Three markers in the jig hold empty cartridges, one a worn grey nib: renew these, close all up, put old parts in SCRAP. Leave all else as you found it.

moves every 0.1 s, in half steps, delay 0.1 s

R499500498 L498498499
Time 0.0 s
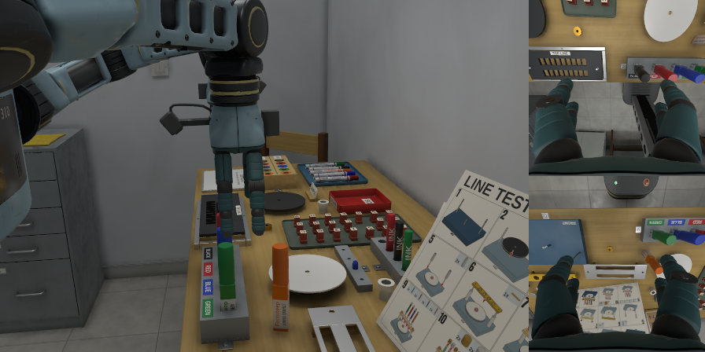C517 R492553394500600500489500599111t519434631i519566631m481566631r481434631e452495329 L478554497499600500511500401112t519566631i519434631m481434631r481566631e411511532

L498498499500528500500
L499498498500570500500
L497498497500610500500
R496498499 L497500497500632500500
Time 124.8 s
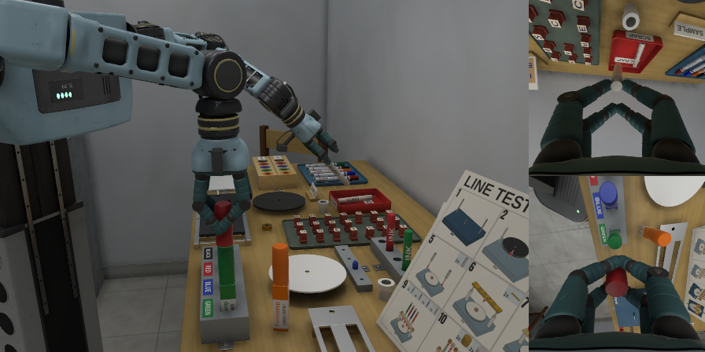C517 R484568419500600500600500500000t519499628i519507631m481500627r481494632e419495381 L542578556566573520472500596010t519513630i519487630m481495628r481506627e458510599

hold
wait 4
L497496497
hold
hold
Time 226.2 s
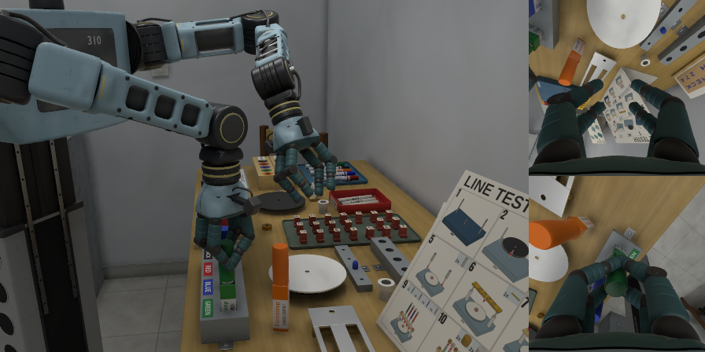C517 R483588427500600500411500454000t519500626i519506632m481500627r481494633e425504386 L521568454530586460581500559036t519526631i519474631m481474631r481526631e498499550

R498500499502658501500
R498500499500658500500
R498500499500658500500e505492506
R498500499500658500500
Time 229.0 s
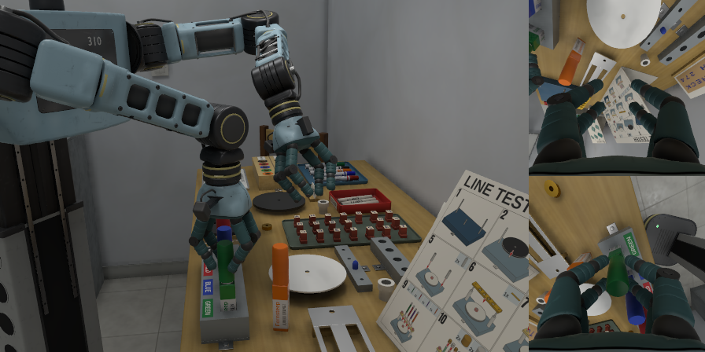C517 R483588427500600500400500509020t519482631i519518631m481518631r481482631e425504386 L521568454530586460581500559036t519526631i519474631m481474631r481526631e497499550

R496498501501342498500
R496500501501342498500
R496500499500342500500
R498500499500342500500e501500502
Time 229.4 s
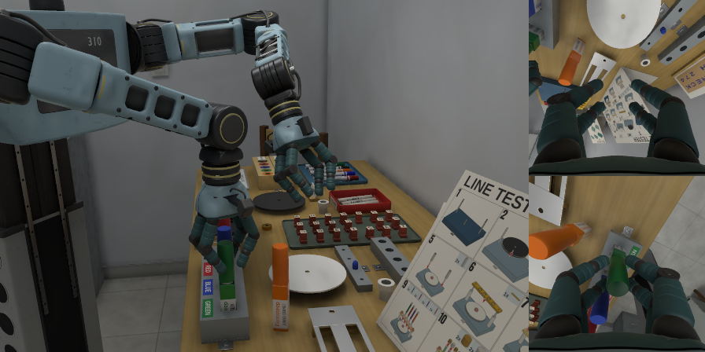C517 R483588427500600500427500432020t519482631i519518631m481518631r481482631e424504385 L521568454530586460581500559036t519526631i519474631m481474631r481526631e497499550

R498498499498342499500
R498498499498342499500
R498498501500344500500
R498500501500344500500
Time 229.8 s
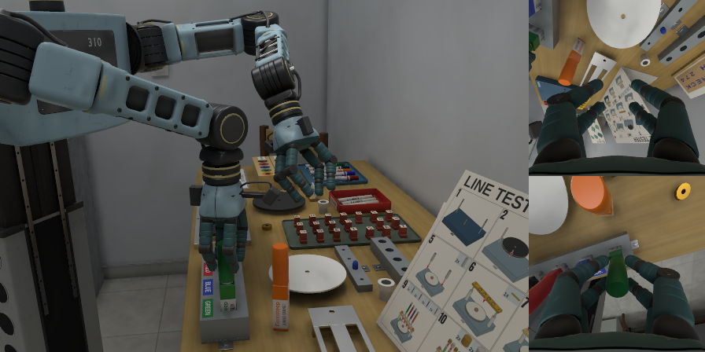C517 R483588427500600500501500400020t519482631i519518631m481518631r481482631e425504386 L521568454530586460581500559036t519526631i519474631m481474631r481526631e497499550

R498500499500342500500
R498500499501342498500
R498498499501342498500
R498498499500342500500e498502499
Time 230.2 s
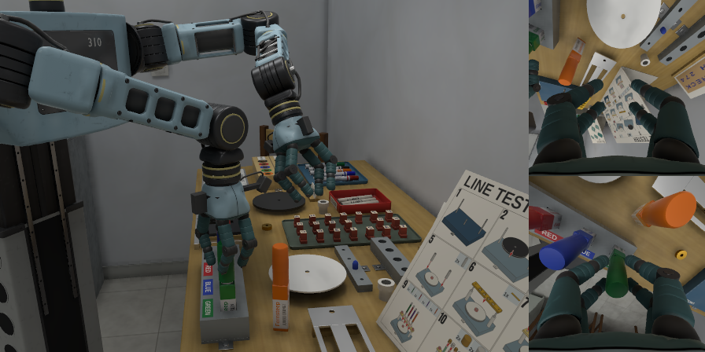C517 R483588427500600500575500434020t519482631i519518631m481518631r481482631e424506385 L521568454530586460581500559036t519526631i519474631m481474631r481526631e497499550

R498498501500342500500t500505500i500495500m500495500r500505500
R498498501500342500500
R498500501500350500500t500505500i500494500m500495500r500505500
R498500499500390500500t500505500i500494500m500495500r500505500
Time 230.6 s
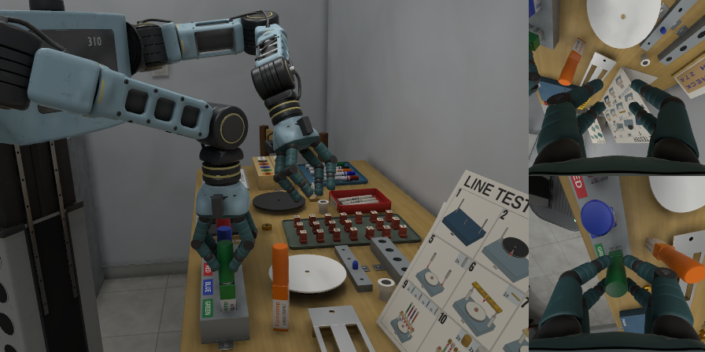C517 R483588427500600500599500511011t519487631i519514631m481514631r481486631e424506385 L521568454530586460581500559036t519526631i519474631m481474631r481526631e497499550

R498500499500434500500t500505500i500494500m500495500r500505500
Rt500505500i500494500m500495500r500505500
Rt500505500i500494500m500495500r500505500
Rt500505500i500495500m500495500r500505500
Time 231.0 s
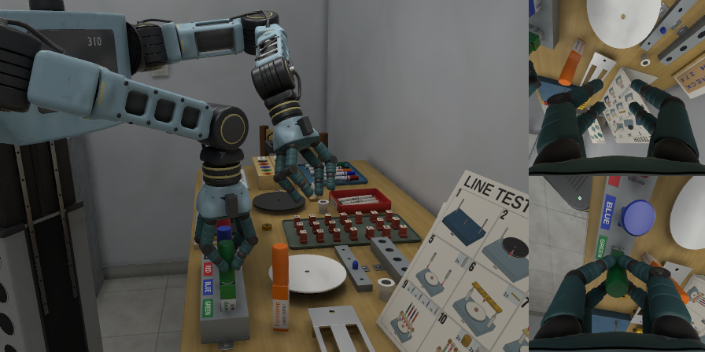C517 R483588427500600500592500538000t519492631i519508632m481509631r481491631e424506385 L521568454530586460581500559036t519526631i519474631m481474631r481526631e497499550

Rt500508497i500489495m500489495r500511495
R496498501500508500500t500523485i500467475m500467476r500533476
R496498499500546500500t500534471i500454451m500455453r500545452
R496498499500592500500t499537466i500452441m500453444r500547444e504496501
